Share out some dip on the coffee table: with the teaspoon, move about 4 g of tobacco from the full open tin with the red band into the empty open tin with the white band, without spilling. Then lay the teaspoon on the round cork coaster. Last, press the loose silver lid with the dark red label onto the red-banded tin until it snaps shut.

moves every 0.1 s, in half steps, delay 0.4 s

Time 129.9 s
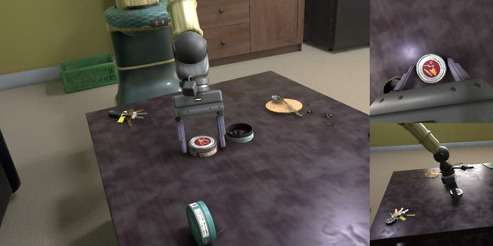C526 R500602425504594466401500489079e488496503

hold
hold
hold
hold
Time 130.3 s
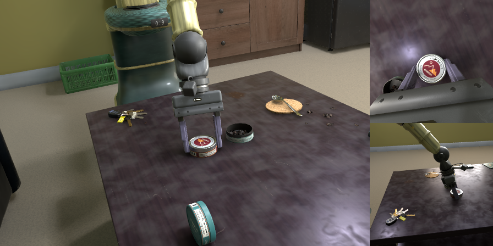C526 R500602425504594466401500489065e488496503

hold
hold
hold
hold
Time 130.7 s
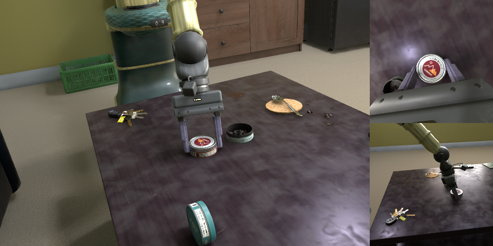C526 R500602424504594466401500489065e488496503

hold
hold
R500498500
R497490499
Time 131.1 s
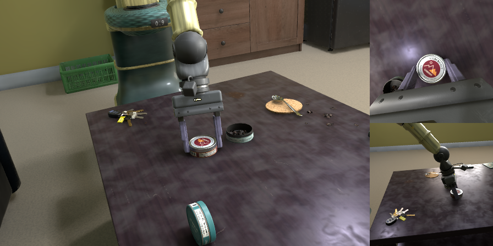C526 R500602424504594466401500489065e488496503

R492482492
R478480479
R462482466
R446490455
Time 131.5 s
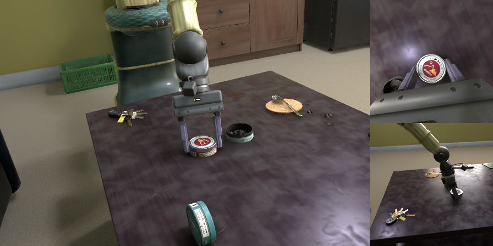C526 R500602424504594466401500489065e488496503

R441498447
R438502446
R441502449
R455504460
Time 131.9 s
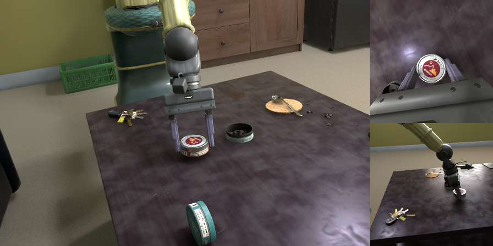C526 R494598419504594466401500489065e484496502

R468510470
R481514482
R490516491
R496512495
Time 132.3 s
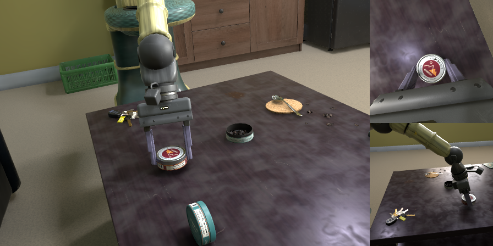C526 R481599408504594466401500489065e473507498

R497506497
hold
hold
hold
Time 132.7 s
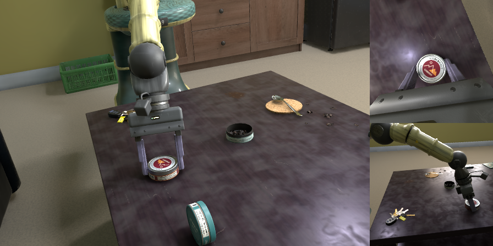C526 R478602404504594466401500489065e469517497

hold
hold
hold
hold
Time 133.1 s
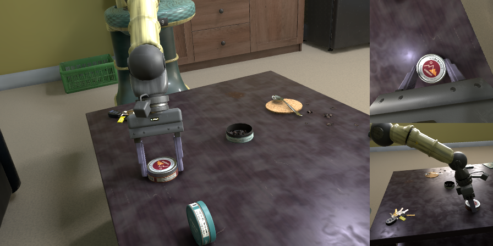C526 R477602404504594466401500489065e468518497

hold
R500502500500500500530
hold
hold
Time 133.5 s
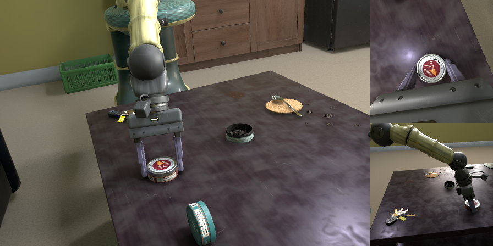C526 R477602404504594466401500489065e468518497

hold
hold
R501494502
R500488504
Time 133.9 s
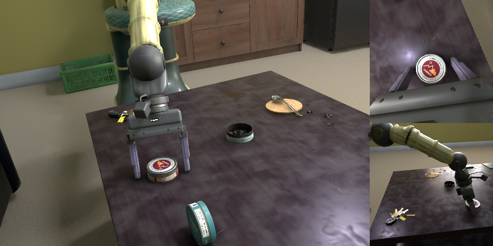C526 R477603404504594466401500489095e468519497

R499474509
R497462514
R498448525
R495444535
